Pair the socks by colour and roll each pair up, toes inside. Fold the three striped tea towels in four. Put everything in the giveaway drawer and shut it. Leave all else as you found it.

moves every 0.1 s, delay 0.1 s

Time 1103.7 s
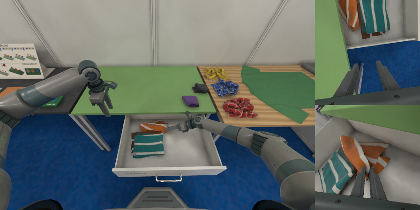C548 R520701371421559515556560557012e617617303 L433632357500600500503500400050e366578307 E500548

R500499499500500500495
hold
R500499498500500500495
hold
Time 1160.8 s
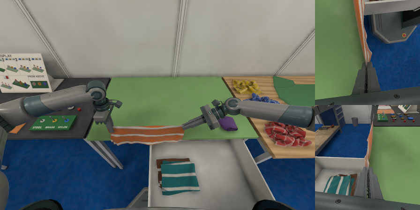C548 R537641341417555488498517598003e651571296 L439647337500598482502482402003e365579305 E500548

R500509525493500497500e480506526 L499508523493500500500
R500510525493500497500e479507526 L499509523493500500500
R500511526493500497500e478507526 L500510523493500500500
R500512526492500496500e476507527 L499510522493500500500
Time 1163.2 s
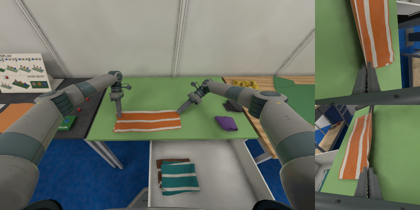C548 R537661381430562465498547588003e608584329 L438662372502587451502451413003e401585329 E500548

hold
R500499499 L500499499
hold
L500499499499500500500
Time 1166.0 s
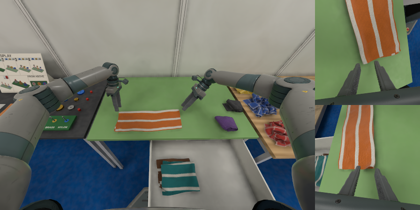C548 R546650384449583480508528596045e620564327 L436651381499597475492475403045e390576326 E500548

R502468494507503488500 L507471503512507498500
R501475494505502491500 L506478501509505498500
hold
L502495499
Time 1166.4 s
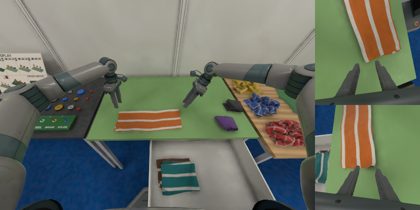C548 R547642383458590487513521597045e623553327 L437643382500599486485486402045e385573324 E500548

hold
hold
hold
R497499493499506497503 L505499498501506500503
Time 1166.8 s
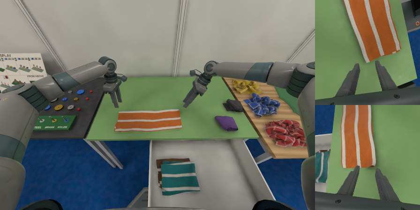C548 R547642382458590487513521597045e623553326 L438643382500599486485486402045e385573324 E500548

R494499488499512494506 L510499499502512499506
R491500483499516491500 L515499499502517499500
R488500482499518490503 L517499499503519499504
R486501481499518490500e488476507 L519499498503520499500
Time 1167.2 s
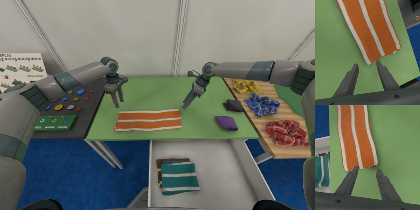C548 R544642379464593491529520594054e623548326 L441643382499599488470489405055e386573325 E500548

R485501481499518490503e483476510 L519500498503520499503
R483500481499518490500e480476511 L520500499503520498500
R482501481498519489503 L520500499503519498503
R481501481498519489500 L521500499503519498500
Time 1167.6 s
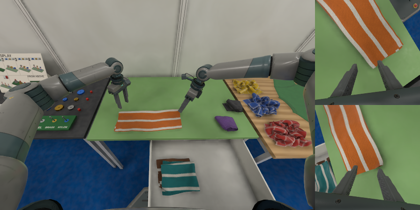C548 R539643373474596497549516585060e618540329 L447644382498600492450492414061e389574326 E500548

R480501482498519489504 L521500498503520499503
R478501482499519490500 L522500498503520499500
R477501482499519490503e464489516 L522500498503520499503
R476501482499519490500e462492516 L523500499503519499500
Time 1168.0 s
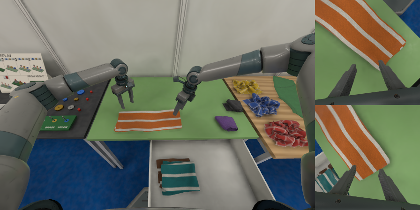C548 R533644367485599500568511573067e608534333 L454644382498600496432496427067e392574328 E500548

R475501483499519490503 L524500499503519498503
R475502483499519489500 L525500498503520498500
R474502483499519490503 L524501498503520498503
R472502483499518493500 L524502497502519499500
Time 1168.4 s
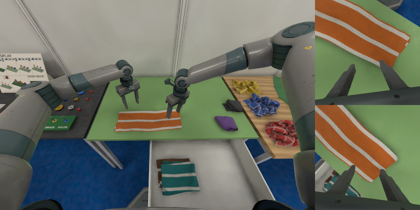C548 R526645363495600500581504559073e599532337 L461645382499600499420499441073e394574329 E500548

R469503484499519496503 L525503498501519500503
R467505484499519498500e464502509 L526504497500519500500
R464507484500519500503 L527506498500519500503e522499510
R461509485500519500500 L528508497500519500500e522501509
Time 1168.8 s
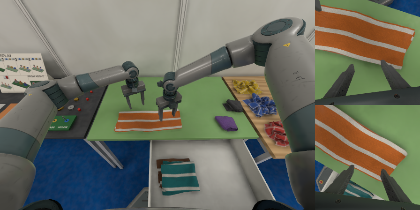C548 R514646357500600500592500538079e583531341 L470646381500600500408500461079e401575332 E500548

R458510485500518500503 L528509497501519500503
R456511485500519500500 L529511497500519500500
R454512486500519501503 L530513497500518500503
R453513486500519501500 L531513497500518500500
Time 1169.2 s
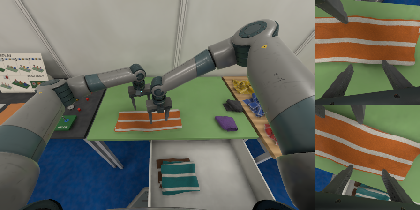C548 R501650353500600500598500518085e570534343 L479650381500600500402500481085e408576335 E500548

R454512487500518501500e455515503 L530513497500518500500
R466509490 L521509497501513500500
R481504494501507500500
R493501497
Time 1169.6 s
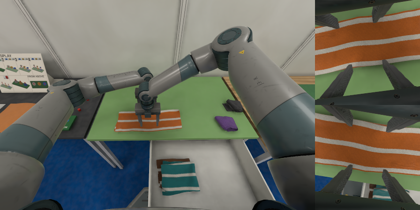C548 R489654350500600500600500503085e558537344 L486654380500600500400500497085e414578336 E500548

L503499499
hold
hold
hold
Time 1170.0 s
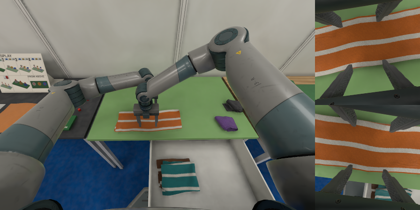C548 R488654350500600500600500502085e557537344 L487654381500600500400500498085e415578336 E500548

hold
R501499499
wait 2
R501503499 L500503499
R501507499 L500507499
R501511499 L500511499
R501512499 L501512499
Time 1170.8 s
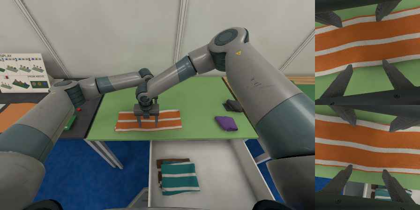C548 R488655350500600500600500502085e557538344 L487655381500600500400500498085e415579336 E500548

R501513499 L501512499499500500500
R501513499 L501512499
R501512499 L501512499
R501512499 L501512499
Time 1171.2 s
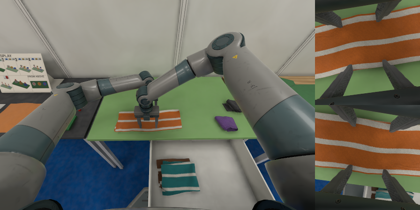C548 R489659350500600500600500502085e557542344 L487659381500600500400500498085e416581336 E500548

R501512499 L501512499
R501512499 L501511499
L500508499
R500504499
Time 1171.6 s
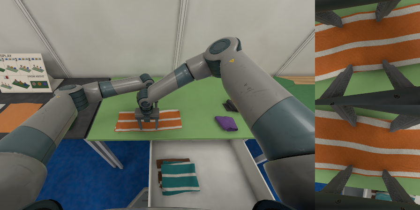C548 R489663350500600500600500502085e556545344 L487663381500600499400500498085e416583335 E500548

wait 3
L501499499
hold
R501501499 L501501499
R501502499 L501503499
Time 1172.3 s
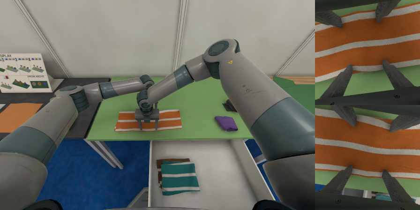C548 R489664350500600500600500502085e556545344 L487664381500600499400500498085e417584335 E500548

R501503499 L500505499
R501503499 L500505499
R501503499499500500500 L500506499
L500505499
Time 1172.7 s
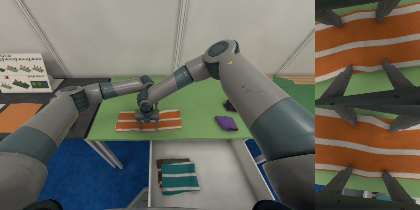C548 R489665350500600500600500502085e556546345 L487665381500600500400500498085e417584335 E500548

hold
R501503499500500500490 L500504499500500500490
R501503499500500500490 L500504499500500500490
hold
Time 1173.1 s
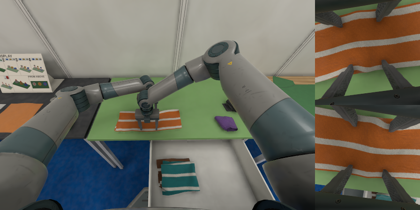C548 R489665350500600500600500502078e556546345 L487665381500600500400500498075e417584336 E500548

hold
R501503499500500500492 L500503498500500500493
hold
hold
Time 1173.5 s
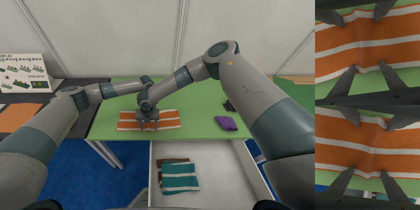C548 R489665350500600500600500502068e556546345 L487665381500600500400500498069e417584336 E500548

hold
R501502499500500500492 L500504499500500500492
hold
R501503499500500500492 L500504499500500500492
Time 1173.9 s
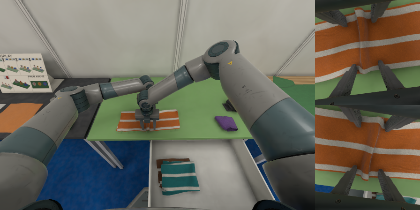C548 R489665350500600500600500502060e556546345 L487665381500600500400500498061e417584335 E500548

L500503499
R501503499499500500492 L500503498500500500492
hold
R501503499500500500492 L500504498500500500492
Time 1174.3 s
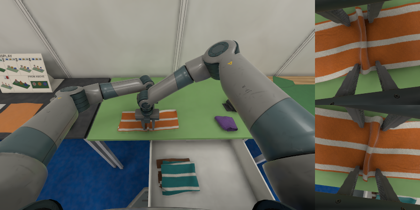C548 R489665350500600500600500502045e557546345 L487665381500600500400500498046e417584335 E500548

hold
R501503499500499500492 L500504499500500500492
hold
R501503499499500500492 L500503499500500500492
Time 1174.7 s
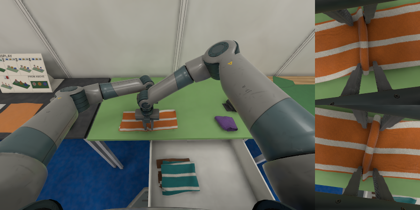C548 R489665350500600500600500502030e557546345 L487665381500600500400500498031e417584336 E500548

hold
R501503498500500500491 L500504498500500500490
L500504498500500500490
R501503498500500500493 L500504498500500500493
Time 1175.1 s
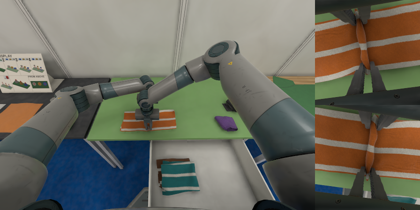C548 R489665350500600500600500502015e557546345 L487665381500600500400500498016e416584335 E500548

hold
L500504499499500500494
L500503499499500500494
hold
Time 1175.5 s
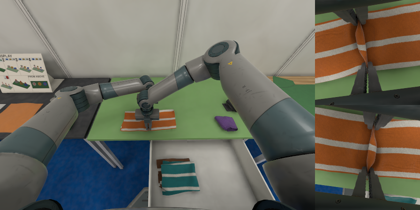C548 R488665350499600500600501502008e557546345 L487665381500600500400500498005e416584335 E500548

L500504499
hold
L500503499500500500490
hold
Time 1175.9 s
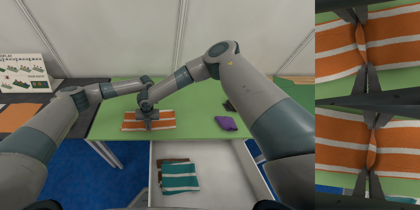C548 R488665350499600500600501502008e557546345 L487665381500600500400500498004e417584336 E500548

R501504499 L500504499
hold
hold
R501503498
hold
hold
L501503499
hold
hold
L500504499
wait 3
L500503499
R501504499
L500504499
hold
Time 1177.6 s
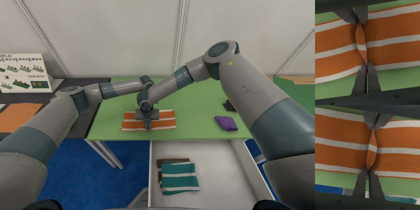C548 R488665351499600500600501502008e557546345 L487665381500600500400500498004e416584336 E500548

R502503498
hold
hold
hold
hold
L500503499
hold
R501504499 L500504499
hold
R501503498
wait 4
L500503499
hold
hold
L500504499
hold
hold
hold
R501504499
hold
hold
R502503498
hold
hold
hold
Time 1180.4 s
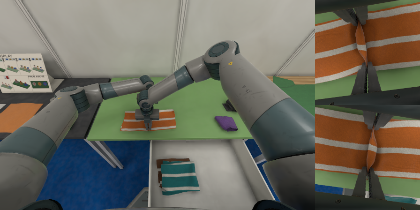C548 R488665350499600500600501502008e557546345 L487665381500600500400500498004e417584335 E500548

hold
L500503499
R501504499
L500504499
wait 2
R502501498 L500502499
R502500498500500500504 L500500499
R502499498
R501499498
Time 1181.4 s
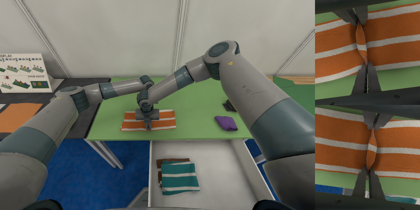C548 R489665350499600500600501502012e557546345 L487665381500600500400500498004e417584335 E500548

hold
hold
R501500499500500500494
R501500499500500500494
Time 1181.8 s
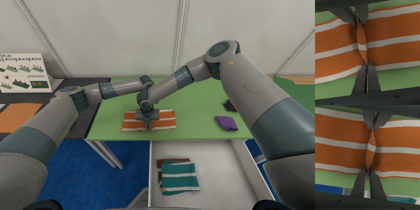C548 R489665350499600500600501502004e557546345 L487665381500600499400500498004e416584335 E500548

hold
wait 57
R500497499 L500497499
R499494499499500499500 L500494499
R499491499 L501490499501500501500
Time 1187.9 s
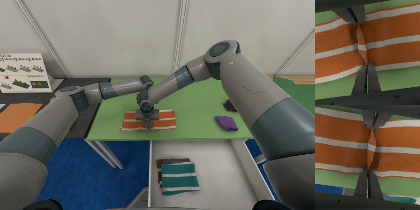C548 R489664350500600500600500502004e557546344 L487665381500600499400500498004e416584335 E500548

R499488499 L501486499
R500486498 L501484499
R500484498 L501482499
R500482499 L501480499
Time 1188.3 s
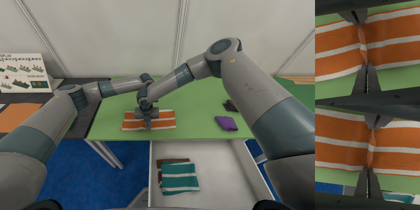C548 R488660350500600499600500502004e557543344 L487660380500600500400500498004e416582335 E500548

R500479500 L501479500
R500477499 L500476500
R501475499e503482498 L500474499
R501472498e503482498 L501471499
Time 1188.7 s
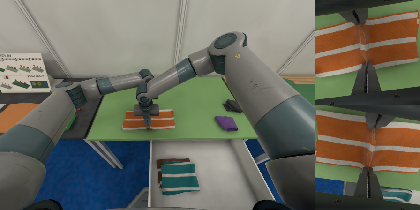C548 R488654350500600499600500502004e559539344 L487653381500600500400500498004e415578336 E500548

R500469499e503479497 L501470498
R500467499e505480497 L501467499
R500465499 L501465499
R501463499 L501463499
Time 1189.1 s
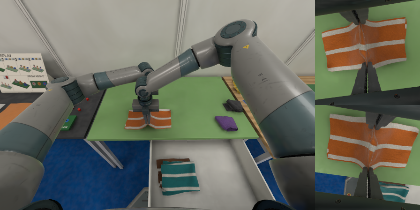C548 R488643350500600499600500502004e560531343 L487643381500600500400500498004e414573337 E500548

R500461499 L501461499
R500458499 L500458499
R501456498 L500456499
R501453498 L500453499
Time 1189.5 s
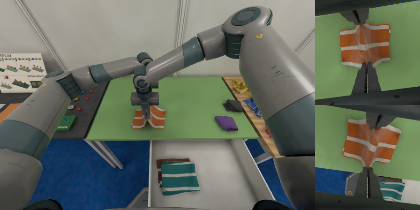C548 R488631350500600500600500502004e563523341 L487631381500600500400500498004e414567338 E500548

R501452498e507472492 L501452498e501472505
R501449499 L501449498
R500450499 L501450499
R500462499 L500462498
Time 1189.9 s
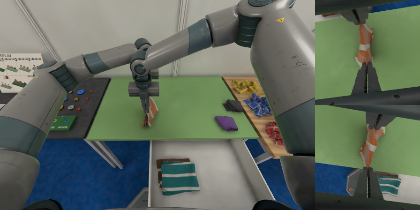C548 R488615350500600499600500502004e565514338 L487615381500600500400500498004e414557339 E500548

hold
R501491499
hold
hold
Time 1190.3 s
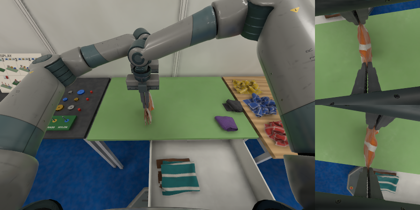C548 R488610350500600499600500502004e566511337 L487610381500600500400500498004e414555340 E500548

L501499499
hold
hold
L501499499
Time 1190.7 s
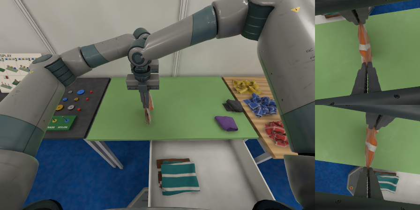C548 R488610350500600499600500502004e566511337 L487610381500600500400500498004e414555340 E500548

L502499499
hold
hold
hold
